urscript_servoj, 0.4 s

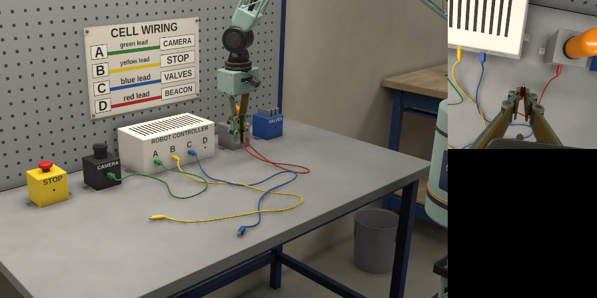R joints 64 50 105 -2 25 26, 353 -687 95, -2 0 -100, -100 -2 2, 11. Torso joints 281. Base. Camera 1589 652 711, -62 -71 -34, -75 66 0
servoj([1.1240, 0.8721, 1.8396, -0.0388, 0.4432, 0.4615])
rq_move(239)
set_torso([0.281])
set_base([0.000, 0.000, 0.0000])

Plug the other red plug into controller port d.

servoj([1.0754, 0.9350, 1.7177, -0.0082, 0.4869, 0.4997])
rq_move(255)
set_base([0.000, 0.000, 0.0001])
